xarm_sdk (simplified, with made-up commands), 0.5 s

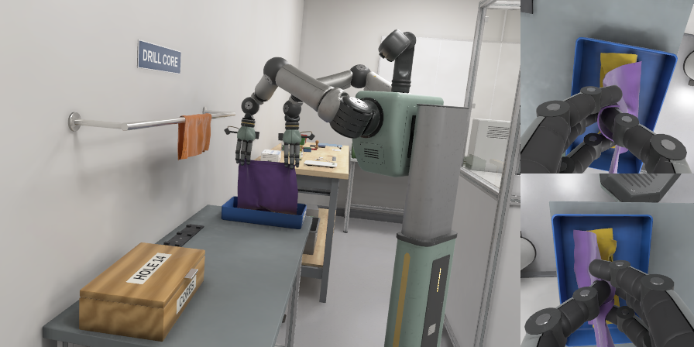R 503 41 249, -11 0 -99, -67 74 8, 0, tips 0 -6 145, 23 -6 143, 0 9 150, -23 -3 144. L 654 183 246, -2 10 -99, 68 -73 -9, 0, tips 0 4 144, 23 3 144, 0 -11 149, -23 7 143. Base. Camera -824 1421 534, 73 -66 -17, -66 -75 7
right.set_servo_cartesian([502.9, 40.7, 249.0, 175.4, -4.7, -137.3])
right.set_gripper_position(0)
right.move_thumb(0.0, -6.1, 144.7)
right.move_index(23.0, -6.2, 143.5)
right.move_middle(0.0, 9.4, 150.2)
right.move_ring(-23.0, -3.2, 143.9)
left.set_servo_cartesian([654.4, 183.5, 245.9, -174.9, -3.0, 42.6])
left.set_gripper_position(0)
left.move_thumb(0.0, 3.8, 144.5)
left.move_index(23.0, 3.3, 144.0)
left.move_middle(0.0, -11.1, 149.2)
left.move_ring(-23.0, 6.6, 143.5)
base.move(0.0, 0.0, 0.0)

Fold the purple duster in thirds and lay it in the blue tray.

right.set_servo_cartesian([487.2, 57.5, 226.6, 175.3, -4.7, -137.2])
right.move_thumb(0.0, 5.6, 138.9)
right.move_index(23.0, -5.9, 143.7)
right.move_middle(0.0, -6.9, 143.7)
right.move_ring(-23.0, -4.0, 143.5)
left.set_servo_cartesian([639.0, 200.2, 223.7, -174.9, -2.9, 42.6])
left.move_thumb(0.0, -8.4, 138.5)
left.move_index(23.0, 2.7, 143.6)
left.move_middle(0.0, 3.1, 143.1)
left.move_ring(-23.0, 6.8, 143.3)
base.move(-0.1, -0.1, 0.0)
